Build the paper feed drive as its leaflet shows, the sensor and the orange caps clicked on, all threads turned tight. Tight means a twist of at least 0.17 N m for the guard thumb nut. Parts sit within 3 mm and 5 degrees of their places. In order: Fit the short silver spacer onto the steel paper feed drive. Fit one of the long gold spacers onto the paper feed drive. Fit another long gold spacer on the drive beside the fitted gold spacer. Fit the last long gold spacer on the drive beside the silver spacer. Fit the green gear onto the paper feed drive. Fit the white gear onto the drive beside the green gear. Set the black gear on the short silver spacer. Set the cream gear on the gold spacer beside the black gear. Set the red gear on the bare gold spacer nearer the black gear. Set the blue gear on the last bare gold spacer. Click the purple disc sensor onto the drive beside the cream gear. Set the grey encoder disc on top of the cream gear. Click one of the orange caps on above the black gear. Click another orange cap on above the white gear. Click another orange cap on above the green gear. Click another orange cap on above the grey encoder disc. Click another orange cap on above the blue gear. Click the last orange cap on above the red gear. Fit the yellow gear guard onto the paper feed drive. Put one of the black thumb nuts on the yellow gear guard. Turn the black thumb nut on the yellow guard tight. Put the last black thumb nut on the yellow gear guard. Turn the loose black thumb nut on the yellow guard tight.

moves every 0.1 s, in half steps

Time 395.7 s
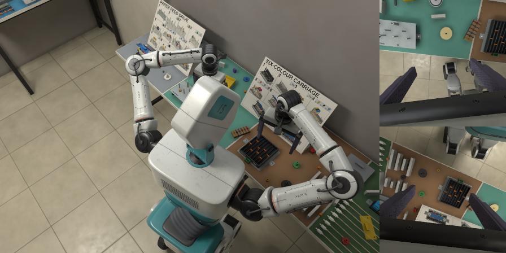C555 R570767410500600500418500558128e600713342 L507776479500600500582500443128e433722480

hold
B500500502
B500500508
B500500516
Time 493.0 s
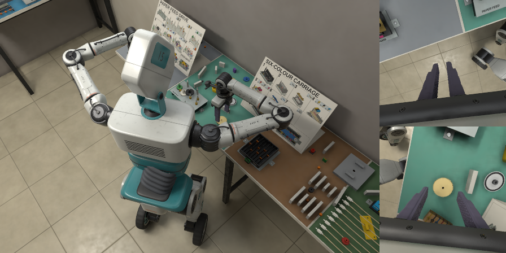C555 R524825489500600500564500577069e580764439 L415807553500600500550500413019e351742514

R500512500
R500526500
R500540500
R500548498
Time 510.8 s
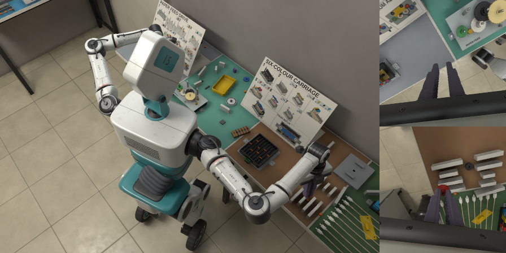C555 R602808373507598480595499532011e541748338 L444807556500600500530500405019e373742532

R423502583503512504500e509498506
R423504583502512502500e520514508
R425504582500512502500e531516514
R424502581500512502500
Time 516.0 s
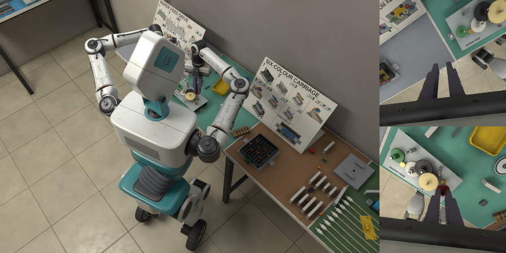C555 R492814521493598481594500466011e539753472 L444807556500600500530500405019e373742532

R498528500
R500522500
R502514500
R500510500
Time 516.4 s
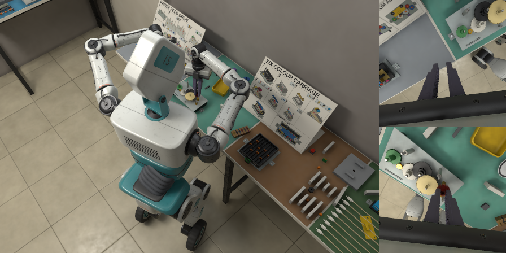C555 R492818521493598481594500466011e539756472 L444807556500600500530500405019e373742532

R500510500
hold
R500510500
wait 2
R500502500
R500496500
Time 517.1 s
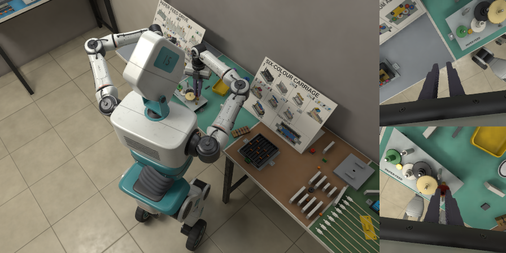C555 R492818521493598481594500466011e539756472 L444807556500600500530500405019e373742532

R500488500
R500482500
R500488500
hold
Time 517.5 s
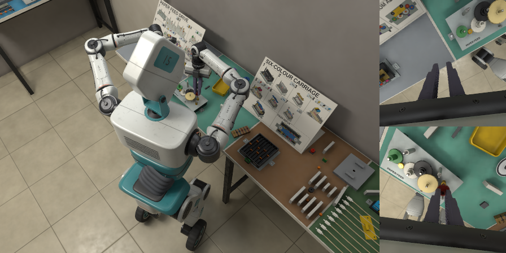C555 R492816521493598481594500466011e539754472 L444807556500600500530500405019e373742532

hold
R498504498
R498508498
R500510498
R500510500
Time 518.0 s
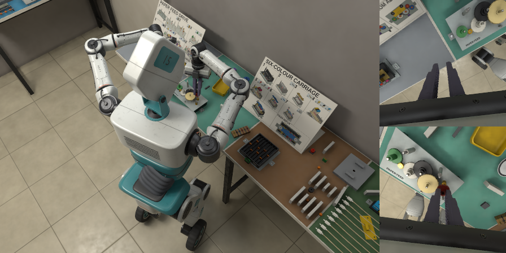C555 R492817520493598481594500466011e539755472 L444807556500600500530500405019e373742532

R500512500
R500510500
R500506500
hold
hold
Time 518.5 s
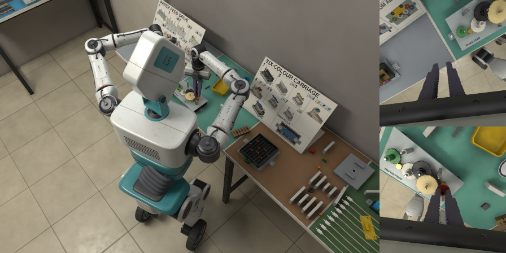C555 R492819520493598481594500466011e539756472 L444807556500600500530500405019e373742532

R500516500
R500528500
R498524502
R500516502500500500510
